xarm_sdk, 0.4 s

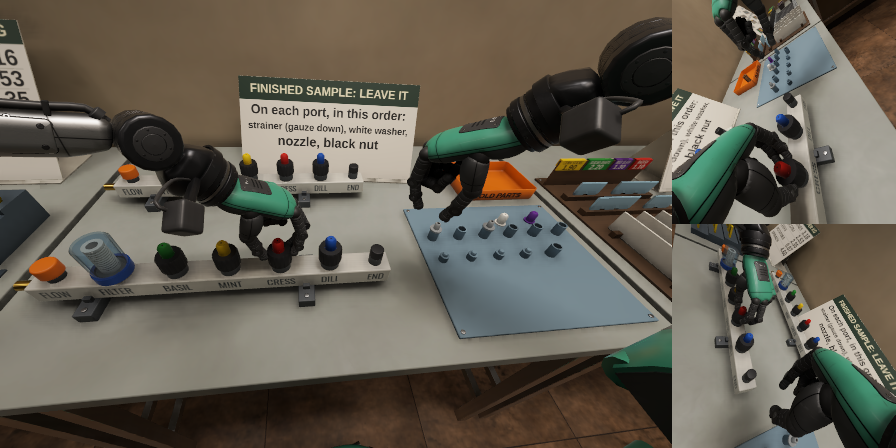R 371 -260 175, 0 0 -100, 82 57 0, 13, tips 15 27 124, 15 66 125, 6 44 74, -10 40 66, -22 39 60. L 429 -43 88, -1 0 -100, -12 99 0, 29, tips 14 -25 124, 23 -69 125, 5 -69 124, -10 -41 57, -22 -40 52. Base. Head -19 36. Camera 151 -28 407, 67 -26 -69, -32 -95 5
right.set_servo_cartesian([371.3, -259.7, 175.0, -180.0, -0.1, 124.8])
right.set_gripper_position(113)
right.move_thumb(14.7, 27.2, 124.5)
right.move_index(15.4, 66.0, 125.3)
right.move_middle(6.5, 43.9, 73.9)
right.move_ring(-9.8, 40.1, 66.1)
right.move_little(-21.5, 38.9, 59.8)
left.set_servo_cartesian([428.7, -42.7, 88.3, -179.8, -0.6, -172.8])
left.set_gripper_position(258)
left.move_thumb(13.5, -24.8, 123.9)
left.move_index(23.5, -69.2, 125.2)
left.move_middle(5.3, -68.7, 124.3)
left.move_ring(-9.6, -40.9, 57.2)
left.move_little(-21.5, -40.5, 51.9)
base.move(0.0, 0.0, 0.0)
head.move(-18.9, 35.5)

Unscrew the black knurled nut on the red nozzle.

right.set_servo_cartesian([370.6, -260.4, 175.0, -180.0, -0.1, 124.8])
right.set_gripper_position(111)
right.move_thumb(14.5, 27.3, 124.4)
right.move_index(15.0, 65.8, 125.3)
right.move_middle(5.6, 43.9, 74.0)
right.move_ring(-9.8, 40.1, 65.5)
right.move_little(-21.3, 38.9, 59.9)
left.set_servo_cartesian([424.4, -45.6, 91.0, -179.7, -0.9, -141.0])
left.set_gripper_position(125)
left.move_thumb(19.6, -53.8, 113.9)
left.move_index(21.4, -54.0, 121.1)
left.move_middle(5.3, -56.7, 120.3)
left.move_ring(-10.6, -41.9, 56.2)
left.move_little(-21.6, -41.7, 50.7)
